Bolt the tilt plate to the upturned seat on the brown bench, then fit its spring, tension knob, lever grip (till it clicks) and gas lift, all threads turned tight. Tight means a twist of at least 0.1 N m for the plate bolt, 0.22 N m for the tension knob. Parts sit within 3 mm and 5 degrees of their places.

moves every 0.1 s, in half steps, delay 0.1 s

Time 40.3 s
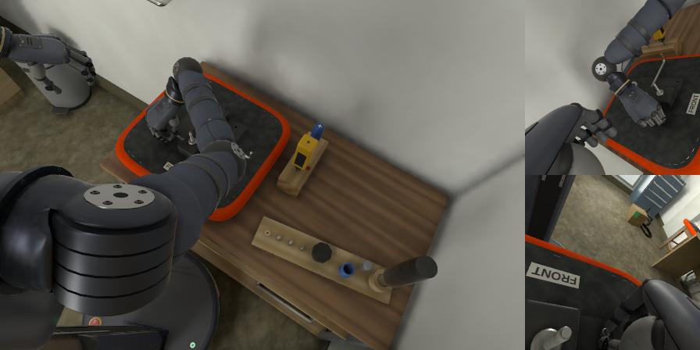C564 R443708372500600500417500445001t515534625i516557626m506543572r490540564l478539558e488644318 L399654373510599504407510464061t515491625i521415626m504415625r488414622l473412609e314644323

Rt500497500i499505500
Rt500495500i499507500m500500501r500500501
R500502500t500494500i499508500m500500502l500500501
Rt500494500i499507500r500500502
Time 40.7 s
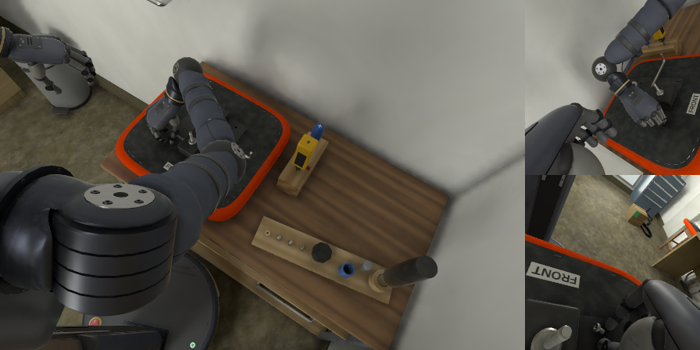C564 R443708372500600500417500445005t515532624i516561625m507543572r490540564l478539558e488644318 L399654373510599504407510464061t515491625i521415626m504415625r488414622l473412609e314644323

Ri499506500
Rt500497500m500500501l501500501
R500486498t501500500i500501500
R500460496t500503500i500499500m500500499r500500499l501500500
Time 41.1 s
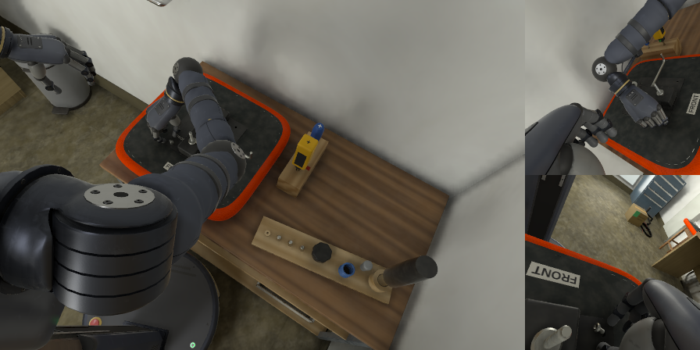C564 R443708372500600500417500445012t515527624i515567625m507543574r490540566l479539559e488644318 L399654373510599504407510464061t515491625i521415626m504415625r488414622l473412609e314644323

R501438478500502500500r500500498l500500499
R503432446500504500500m500500498l500500498
R510436421500506500500t500501500i500501500m500500501r500500501l500500501
R523446411498506500500t500501500i500499500m499500500r500500501l500500501
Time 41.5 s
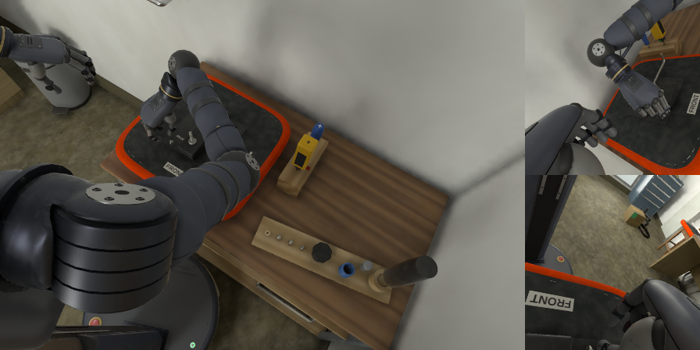C564 R443693362500600501415501447008t515531624i515565625m507544573r490540565l479539558e499647309 L399654373510599504407510464061t515491625i521415626m504415625r488414622l473412609e314644323

R539458412498506500500t500499500m499500502
R555474415498508500500t500501500i500499500m499500500
R570484420498508502500m500500499r500500499l500500499
R576492424498506502500r500500498
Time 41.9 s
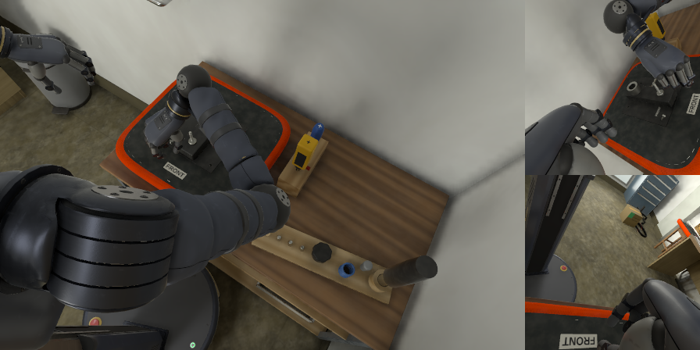C564 R453687345500600501413500451008t515531624i515565625m506543574r490540566l479539559e510648297 L399654373510599504407510464061t515491625i521415626m504415625r488414622l473412609e314644323

R578498426498506500500t500499500m500500501r500500501l500500501
R580502429498506500500t500498500
R584508433498506500500
R587514437500506500500
